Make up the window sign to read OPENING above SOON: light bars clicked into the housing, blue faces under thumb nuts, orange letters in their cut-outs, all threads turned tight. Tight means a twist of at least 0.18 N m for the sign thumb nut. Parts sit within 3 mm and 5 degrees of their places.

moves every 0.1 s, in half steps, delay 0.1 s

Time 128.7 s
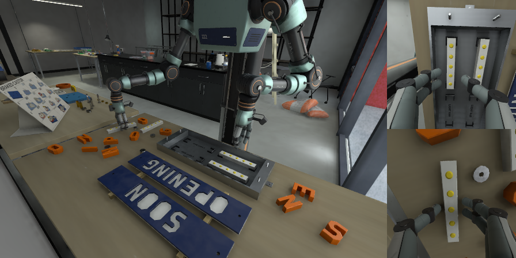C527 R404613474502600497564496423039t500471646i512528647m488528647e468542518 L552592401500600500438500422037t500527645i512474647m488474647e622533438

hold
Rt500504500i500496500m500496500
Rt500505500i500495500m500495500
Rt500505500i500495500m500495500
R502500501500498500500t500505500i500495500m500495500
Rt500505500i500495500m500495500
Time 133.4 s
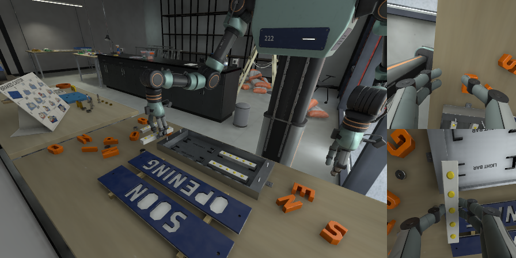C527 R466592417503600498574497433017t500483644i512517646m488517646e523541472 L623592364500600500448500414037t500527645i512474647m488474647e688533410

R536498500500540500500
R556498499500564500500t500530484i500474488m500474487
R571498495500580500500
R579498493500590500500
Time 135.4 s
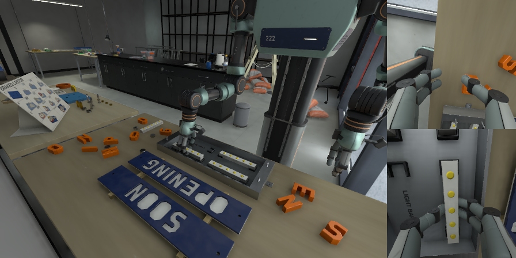C527 R499611414497600497441496420017t500483644i512517646m488517646e556549472 L623592364500600500448500414037t500527645i512474647m488474647e688533410

R502528501
R503522502
Rt500531483i500476489m500476489
R501522503
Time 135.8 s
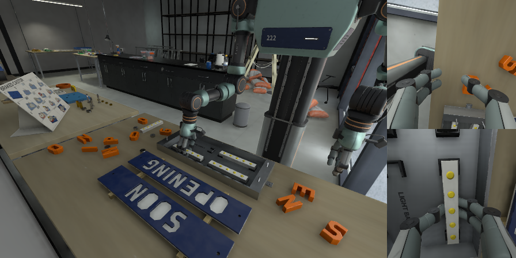C527 R499613414496600495441494420017t500483644i512517646m488517646e555549473 L624592364500600500448500414037t500527645i512474647m488474647e688533410

hold
hold
R501526503
R502530501
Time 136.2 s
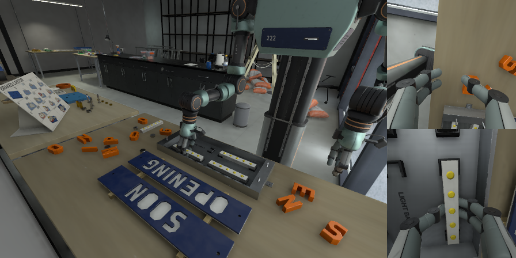C527 R499613414496600495440494420017t500483644i512518646m488517646e555549473 L624592364500600500448500414037t500527645i512474647m488474647e688533410

hold
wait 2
R501536503
R501540503
hold
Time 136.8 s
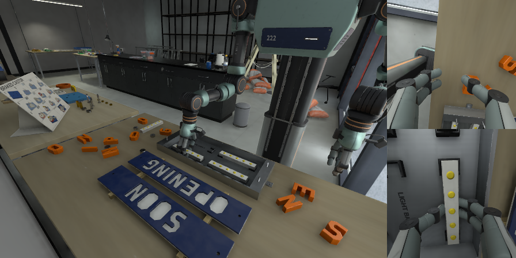C527 R499613414496600495441494420017t500483643i512518645m488517645e555549473 L624592364500600500448500414037t500527645i512474647m488474647e688533410

hold
hold
R492504497500500500500
hold
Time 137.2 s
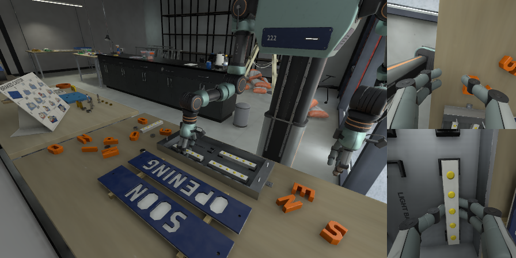C527 R499613414496600495441494420017t500483643i512518645m488517645e555549473 L624592364500600500448500414037t500527645i512474647m488474647e688533410

hold
hold
R499500502500500500500
hold
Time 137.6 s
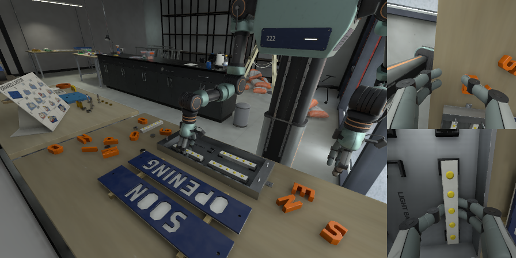C527 R498613414496600495441494420017t500482644i512517645m488517645e556549473 L624591364500600500448500414037t500527645i512474647m488474647e688534410

hold
hold
hold
R499498502
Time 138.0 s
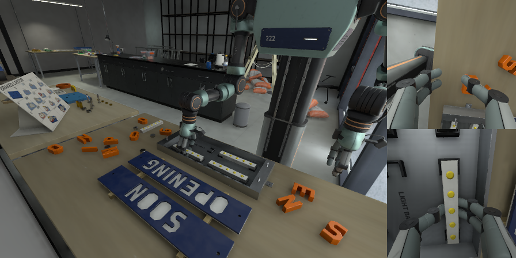C527 R499613414497600496441495420017t500482644i512517645m488517646e556549473 L623591364500600500448500414037t500527645i512474647m488474647e688533410

hold
R500500500
hold
R499508502501500498500t500519492i500484495m500484495
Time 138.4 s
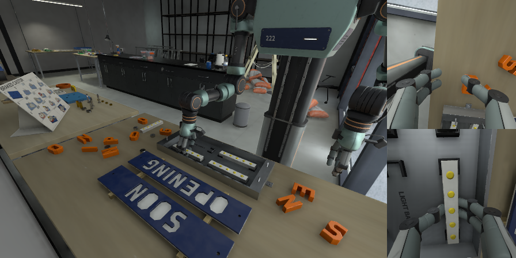C527 R499613414497600496441495420017t500483644i512517645m488517646e556549473 L623591364500600500448500414037t500527645i512474647m488474647e688533410

R499526502505500496500t500503499i500497499m500497499
R499538502506500494500t500499500i500501500m500501500
R501538503507500493500t500498500i500503500m500503500
R501526503507500493500t500496502i500504501m500504501
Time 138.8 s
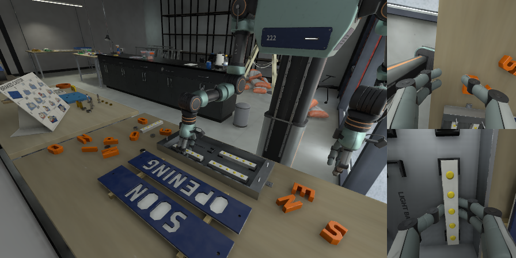C527 R498613414498600498440497420019t500482643i512518645m488518645e554549471 L624591364500600500448500414037t500527645i512474647m488474647e688533410

R501502503t500494502i500507501m500507501
R502486504t500491503i500509502m500509502
R501486503501500498500t500491502i500510502m500510502
Rt500496501i500507502m500508502
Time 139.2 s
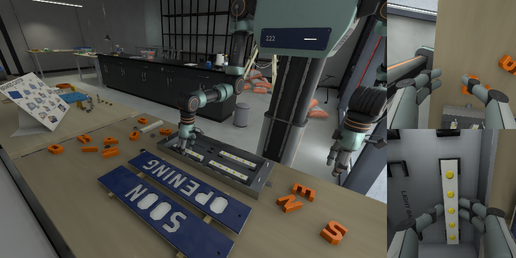C527 R498613414501600501440501420029t500476644i512522645m488522645e553549471 L623592364500600500448500414037t500527645i512474647m488474647e688534410

Ri500506502m500507502
Rt500501500i500505501m500506501
R498496499t500504500i500496500m500496500
R498494499t500504500i500494499m500494499
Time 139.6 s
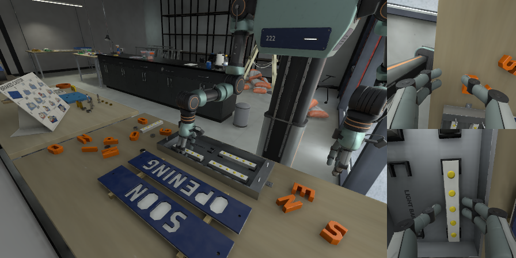C527 R499612414501600501440501420039t500472645i512528647m488528647e553549471 L623591364500600500448500414037t500527645i512474647m488474647e688533410

R500492500t500504500
R503492502t500504501i500494500m500494500
R505492503t500504500i500495500m500495500
R504492505t500505500i500495500m500495500
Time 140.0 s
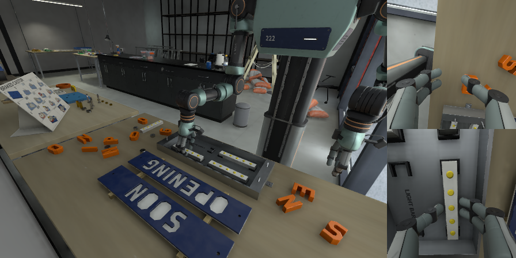C527 R499610414501600501440501420027t500477646i512521647m488521647e554549471 L623592364500600500448500414037t500527645i512474647m488474647e688533410

R502492504499500502500t500506500i500495500m500498500
R502494504t500505500i500499500m500500499
R504494505t500505500
R505492503t500504498i500495498m500496499
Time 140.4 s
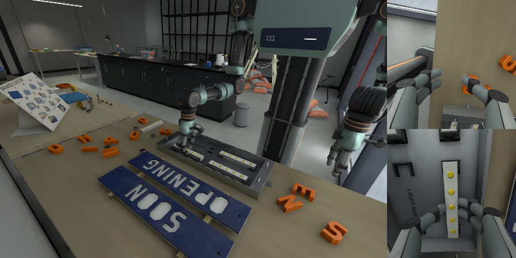C527 R499609414500600500440501420020t500482646i512519647m488520647e554549471 L623592364500600500448500414037t500527645i512474647m488474647e688533410

R503492502t500504498i500493498m500494499
R501494503t500504498i500493498m500494499
R501494503t500502499
R502494501t500501502i500497501m500497501
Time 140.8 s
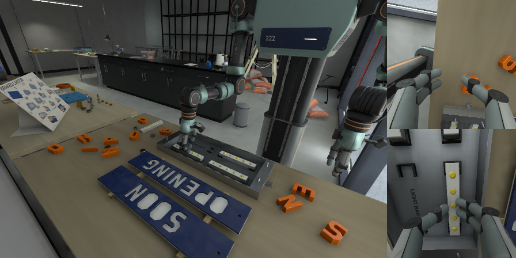C527 R499608415500600501440501420009t500488644i512514645m488514645e555549471 L623592364500600500448500414037t500527645i512474647m488474647e688533410

R502494501499500502500t500501502
R501494503i500497501m500497501
R501494503t500504500i500496500m500496500
Rt500505500i500495500m500495500
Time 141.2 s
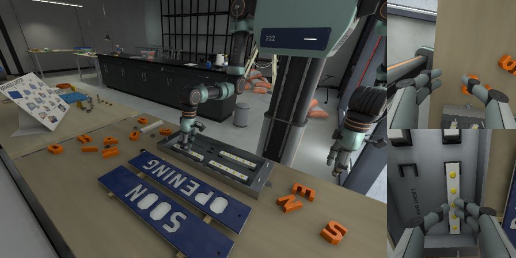C527 R499607415500600500440500420006t500489645i512512647m488512647e555549472 L623592364500600500448500414037t500527645i512474647m488474647e688533410

Rt500505500i500495500m500495500
Ri500495500m500495500
Rt500505498i500496499m500496499
R502502501t500517491i500487494m500487494
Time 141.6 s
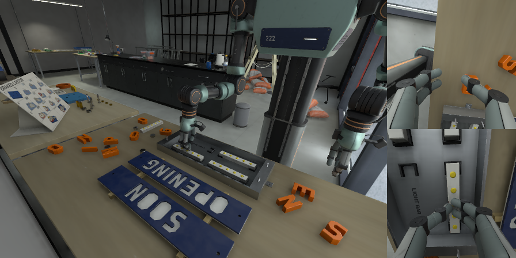C527 R499606415500600500440500420000t500494645i512506647m488507647e555549472 L623592364500600500448500414037t500527645i512474647m488474647e688533410

R503508502t500527482i500479488m500479488
R502514504t500524484m500481489
R502516504t500516490i500486493m500487493
R502516504t500508495i500493496m500493496
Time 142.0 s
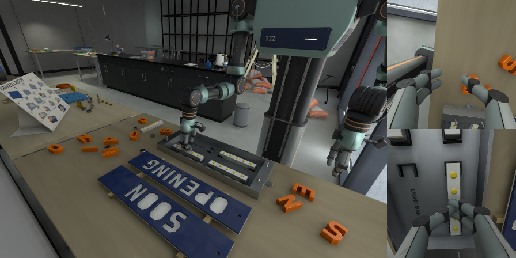C527 R500608415500600500440500420000t500500642i512502645m488503645e555549472 L623592364500600500448500414037t500527645i512474647m488474647e688533410

R504520505t500502498i500498499m500498499
R504524505t500501500i500500501m500500501
Rt500512493i500491496m500491496
Rt500523486i500482491m500482491
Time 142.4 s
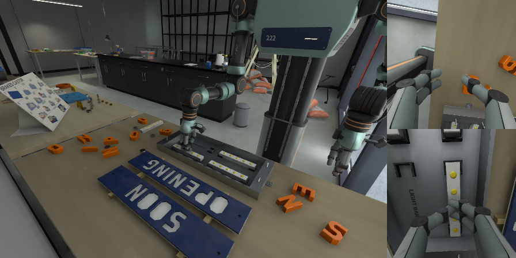C527 R500609415499600499440499420000t500499642i512502644m488502644e555549472 L624592364500600500448500414037t500527645i512474647m488474647e688533410

Rt500525483i500480489m500480489
R504524505502500497500
hold
Rt500521485
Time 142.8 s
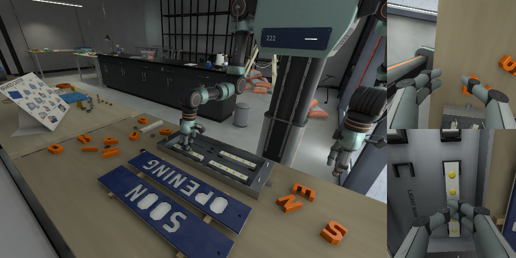C527 R499609415499600499440499420000t500502641i512500642m488500643e555549472 L624592364500600500448500414037t500527645i512474647m488474647e688533410

R506524509
R508532510
R508538510
hold
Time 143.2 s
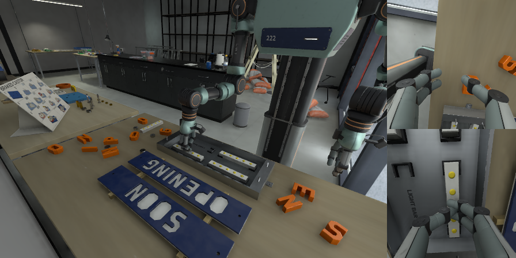C527 R499609415498600499440498420000t500503641i512499642m488500642e555549472 L624592364500600500448500414037t500527645i512474647m488474647e688533410

R509536511i500483491m500483491
hold
hold
R506506509
R504480508
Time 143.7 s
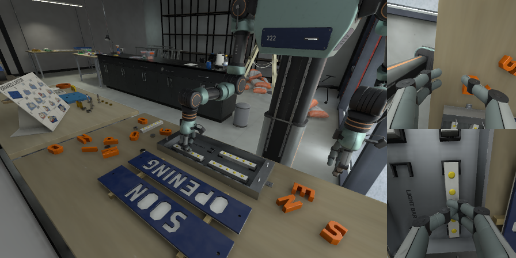C527 R500609415499600500440499420000t500503641i512499642m488500643e555549472 L624592364500600500448500414037t500527645i512474647m488474647e688533410

R501476503
Rt500521485
Ri500483490
hold
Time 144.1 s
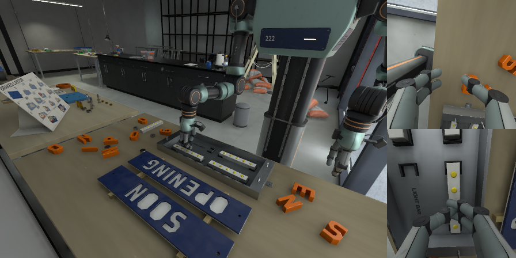C527 R500606415500600500440500420000t500503641i512499643m488500643e555549472 L623591364500600500448500414037t500527645i512474647m488474647e688533410

R500498500
Rt500513491i500489494m500489494
Rt500499500i500501500m500501500
Rt500487504i500511504m500510504
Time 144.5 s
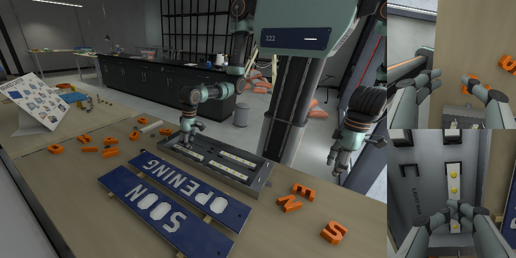C527 R500606415500600500440500420000t500502641i512499643m488500643e555549472 L623591364500600500448500414037t500527645i512474647m488474647e688533410

Rt500486504i500511504m500510504
Ri500510503m500509503
Rt500490503
hold
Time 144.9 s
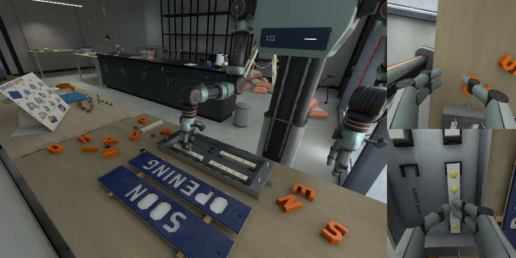C527 R500606415500600500440500420003t500489645i512510647m488510647e555549472 L623591364500600500448500414037t500527645i512474647m488474647e688533410

Rt500499500i500501500
hold
Rt500501500i500499500m500499500
R502498501
R502494501
R502482501
R499466502
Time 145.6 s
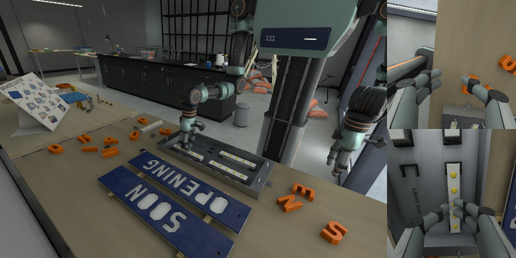C527 R500605415500600500440500420005t500488645i512511647m488510647e555549472 L623592364500600500448500414037t500527645i512474647m488474647e688533410

R499446502
R501436503
R502448501
R502468501
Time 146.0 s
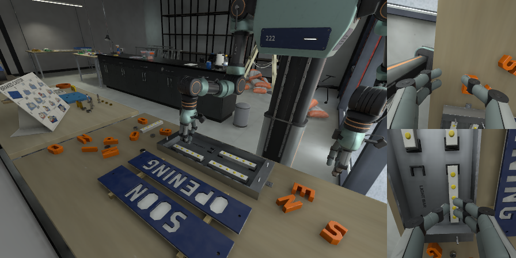C527 R500596415500600500440500420005t500488645i512511647m488510647e555549471 L623592364500600500448500414037t500527645i512474647m488474647e688533410

R502484501
R499494502
hold
R501500503
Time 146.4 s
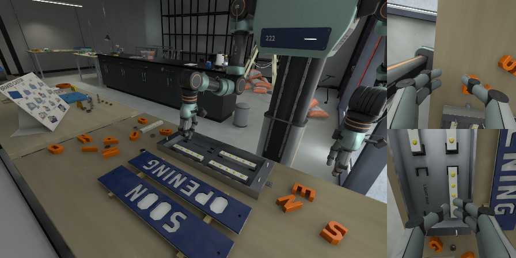C527 R500591415500600500440500420005t500488645i512511647m488510647e554549470 L623592364500600500448500414037t500527645i512474647m488474647e688533410

hold
hold
R484498520499512502500t500492501i500508500m500508500
R465498542499528502500t500483501i500517500m500517500
R444498566497544501500t500484500
